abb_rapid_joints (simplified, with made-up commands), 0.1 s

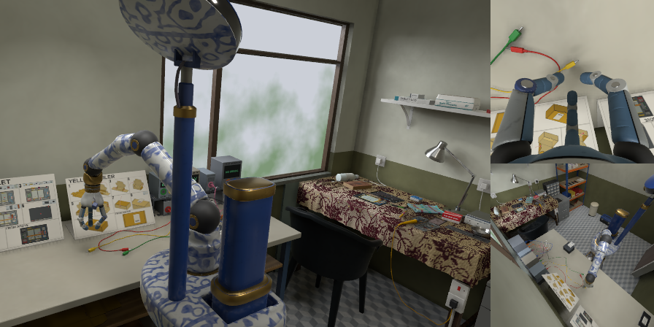R joints -20 49 0 75 4 57 -33, 585 207 122, -4 6 -100, 64 77 2, 30, tips 0 -23 147, 20 11 147, -20 11 147. Torso joints 527. Base. Camera -874 604 818, 75 -61 -26, -61 -79 9
MoveAbsJ [-19.5,48.9,0.3,74.7,4.4,57.2,-32.7], v10, fine, tool0;
g_MoveTo 29.8;
Set_thumb [0.0,-22.9,146.7];
Set_index [19.8,11.5,146.6];
Set_middle [-19.9,11.5,146.6];
Set_torso [527.4];
Set_base [0.0,0.0,0.0];

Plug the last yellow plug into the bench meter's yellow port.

MoveAbsJ [-19.4,49.9,0.4,75.1,4.4,55.9,-32.9], v50, fine, tool0;
g_MoveTo 18.7;
Set_thumb [0.0,-17.0,144.7];
Set_index [12.8,7.5,143.6];
Set_middle [-12.9,7.5,143.6];
Set_base [0.1,0.0,0.0];
